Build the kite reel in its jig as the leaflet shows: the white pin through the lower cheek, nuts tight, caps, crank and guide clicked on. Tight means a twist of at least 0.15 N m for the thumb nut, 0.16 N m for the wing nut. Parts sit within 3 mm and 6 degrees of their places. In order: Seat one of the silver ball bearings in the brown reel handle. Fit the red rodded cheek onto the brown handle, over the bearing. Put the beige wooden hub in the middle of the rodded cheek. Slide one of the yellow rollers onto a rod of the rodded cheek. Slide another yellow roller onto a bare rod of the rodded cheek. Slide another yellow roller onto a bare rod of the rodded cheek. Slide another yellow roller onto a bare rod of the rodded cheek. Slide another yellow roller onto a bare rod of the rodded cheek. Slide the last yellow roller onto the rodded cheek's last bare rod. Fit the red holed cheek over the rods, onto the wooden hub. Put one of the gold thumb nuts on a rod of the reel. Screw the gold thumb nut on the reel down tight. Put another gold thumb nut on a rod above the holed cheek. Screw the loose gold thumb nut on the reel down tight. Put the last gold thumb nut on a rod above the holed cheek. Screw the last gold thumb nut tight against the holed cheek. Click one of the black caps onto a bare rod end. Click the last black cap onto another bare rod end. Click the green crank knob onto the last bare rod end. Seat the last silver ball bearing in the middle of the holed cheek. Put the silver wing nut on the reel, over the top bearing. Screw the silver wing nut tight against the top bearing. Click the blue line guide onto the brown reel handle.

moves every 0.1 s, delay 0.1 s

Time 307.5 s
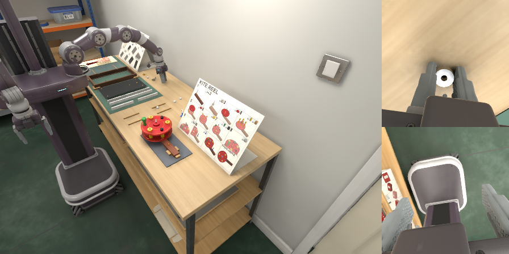C539 R324668433499600500419499441094e305544446 L453689616515599496476500403025e402591581

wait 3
L499489499
L499478498
L499466491
L499459481499501500500
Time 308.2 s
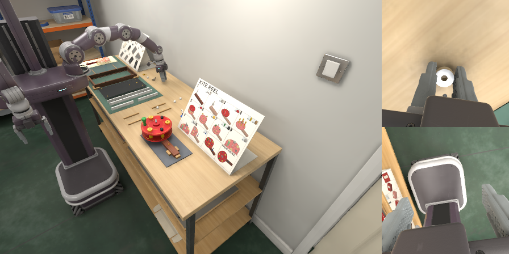C539 R324668433499600500419499441094e305544446 L453683615515599497477500403025e401583579

L501467464499502500500
L502480448499503501500
L502489440500503501500
L502491438499503500500
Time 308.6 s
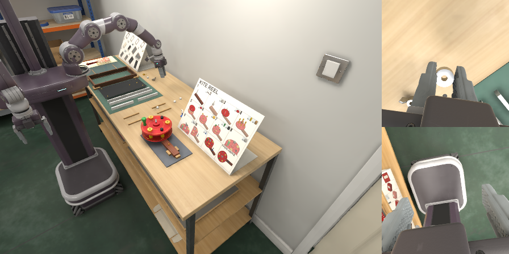C539 R324668433499600500419499441094e305544446 L454671601516599496474500403025e401571571

L502491438499503500500
L502491439499504501500
L502491439499504500500
L502491439499504500500
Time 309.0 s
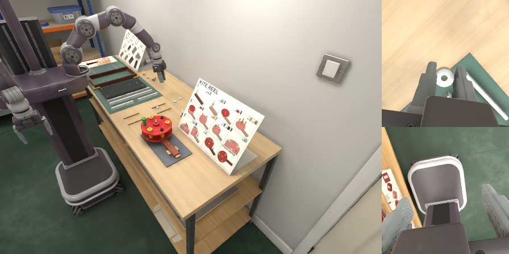C539 R324668433499600500419499441094e305544446 L456667571515599496469501405025e402559553

L502490439499504500500
L502491439499504500500
L502491439499504501500
L502490438499504500500
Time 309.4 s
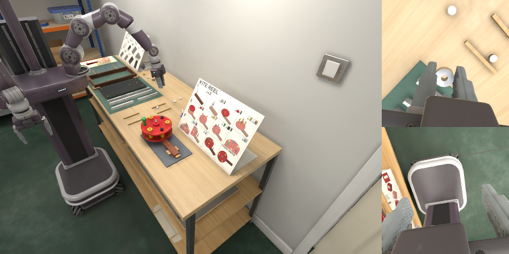C539 R324668432499600500419499441094e305544446 L457664549515599495465501406025e402556542

L502491438499505500500
L502491439499505500500
L502490440499504500500
L502490440499504500500
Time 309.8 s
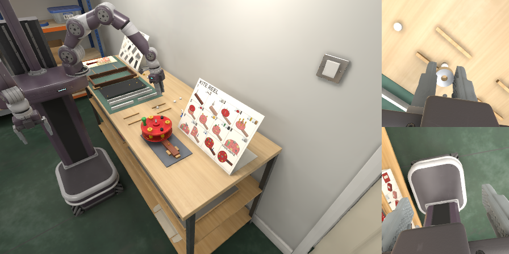C539 R324668432499600500419499441094e305544446 L459660519514599494458501409025e402553524

L502491439499504500500
L502491439499504500500
L502490439499504500500
L502490439499503500500
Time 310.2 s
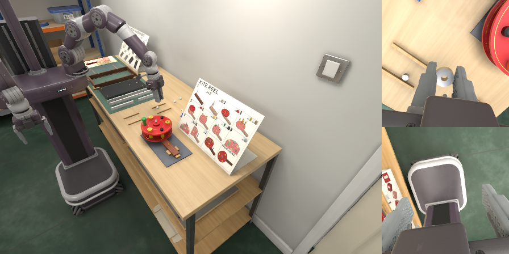C539 R324668432499600500419499441094e305544446 L461656493513599494453501412025e401555510

L502491440499503500500
L502491441499503499500
L501494448499502499500
L500497458499502500500
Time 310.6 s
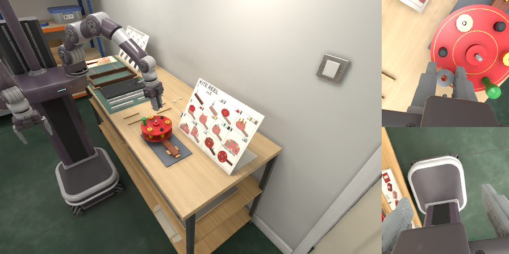C539 R324668432499600500419499441094e305544446 L462653470513599493450501414025e401560501

L500503474
L500507487
hold
L499501499
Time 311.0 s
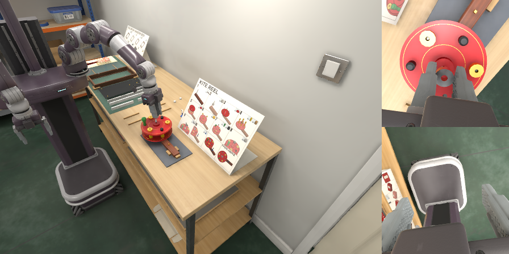C539 R324668432499600501419500441094e305544446 L463655458513599492448500414025e402566494

hold
hold
L495504503
L492509506500501499500
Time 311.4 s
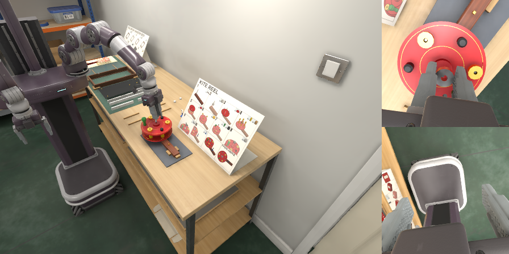C539 R324668432499600501419500441094e305544446 L462656458513599492448500414025e402566494

L494508505
L497506502500500500500
L499508500
L499511500
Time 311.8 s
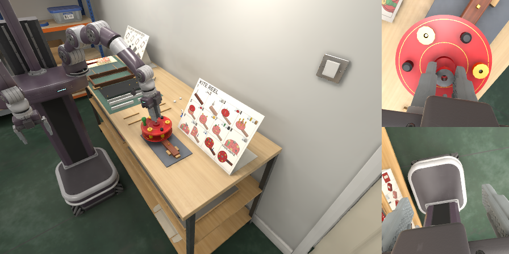C539 R324668432499600501419500441094e305544446 L461660459513599492448500415025e402567494

L499513500
L499512500
L499507500
hold
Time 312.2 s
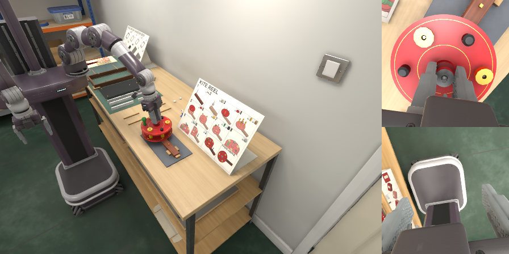C539 R323668433499600500419500441094e305544446 L461664459514599492448500415025e403569494

hold
L499503501
L498500501
L498498501
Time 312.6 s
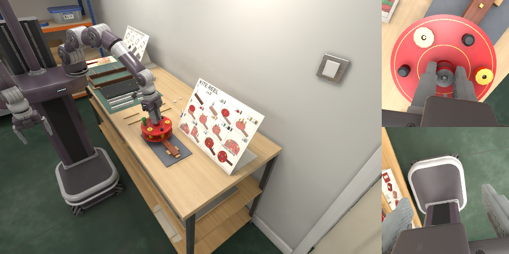C539 R324668432499600501419500441094e305544446 L461663459514599492448500415025e403569493

L498496501
hold
hold
L499500501
